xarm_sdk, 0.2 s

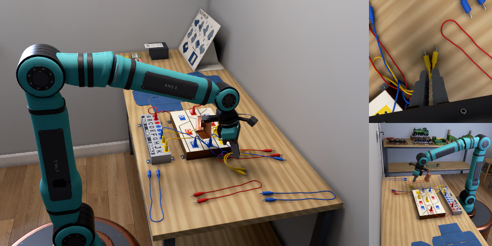R 631 -138 877, 21 -17 -96, -64 -77 0, 7. Camera 20 -981 1604, 37 78 -51, 90 -43 1
arm.set_servo_cartesian([630.9, -138.4, 876.9, 180.0, -15.5, -39.6])
arm.set_gripper_position(57)

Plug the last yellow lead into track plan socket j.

arm.set_servo_cartesian([640.7, -157.5, 862.6, 179.8, -16.5, -51.0])
arm.set_gripper_position(67)
